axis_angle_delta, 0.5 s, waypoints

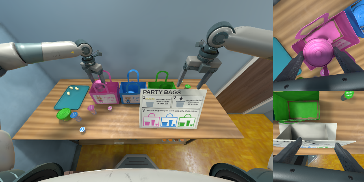R 501 -297 290, 0 0 -100, -15 -99 0, 101. L 618 279 192, 0 0 -100, -41 -91 0, 91. Base. Head 0 49. Camera 134 0 662, 66 0 -75, 0 -100 0

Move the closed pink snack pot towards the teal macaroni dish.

right position: 0.0 0.0 0.0
left position: -0.1 0.0 -11.0; rotation: -0.59 -0.80 0.08 0.3; gripper: 8.4
base: 0.0 0.0 0.0
